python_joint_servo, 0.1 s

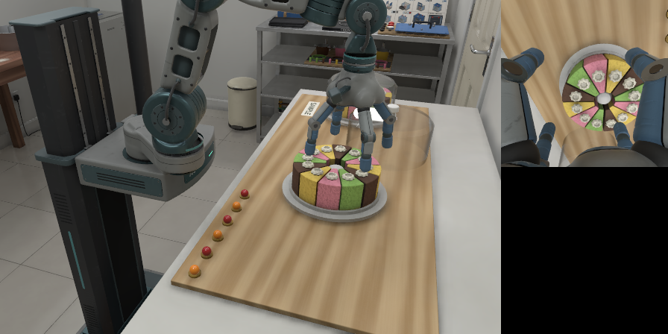R joints 37 -48 10 97 0 73 -109, 552 -32 182, 1 0 -100, -49 87 0, 147, tips 0 -83 158, 83 0 158, 0 83 158, -83 0 158. Torso joints 586. Base. Camera 622 -848 574, -29 82 -49, 94 33 0
arm.servo_j([0.647, -0.834, 0.170, 1.687, 0.002, 1.279, -1.898])
arm.gripper.move(0.147)
arm.move_thumb(0.000, -0.083, 0.158)
arm.move_index(0.083, 0.000, 0.158)
arm.move_middle(0.000, 0.083, 0.158)
arm.move_ring(-0.083, 0.000, 0.158)
torso.move(0.586)
base.move(0.000, 0.000, 0.000)

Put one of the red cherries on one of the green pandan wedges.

arm.servo_j([0.679, -0.843, 0.125, 1.734, 0.004, 1.281, -1.888])
arm.gripper.move(0.130)
arm.move_thumb(0.000, -0.072, 0.157)
arm.move_index(0.073, 0.000, 0.157)
arm.move_middle(0.000, 0.074, 0.158)
arm.move_ring(-0.073, 0.000, 0.157)
